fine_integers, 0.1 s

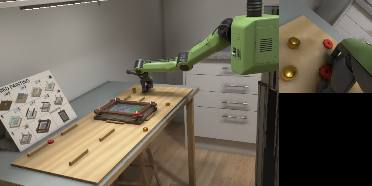R 409 -672 8, 0 0 -100, -56 -83 0, 27, tips 16 18 107, 16 76 107, 6 43 74, -10 40 66. Base. Camera 817 1322 648, -17 -94 -30, -98 20 -7
40892,-67226,788,-29998,9258,-4,2693,1607,1776,10661,1620,7601,10702,610,4337,7415,-991,4043,6573,0,0,0

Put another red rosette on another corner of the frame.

40935,-67228,679,-30001,9278,37,2595,1656,2022,10664,1668,7357,10821,612,4342,7404,-990,4056,6566,-2,0,-1
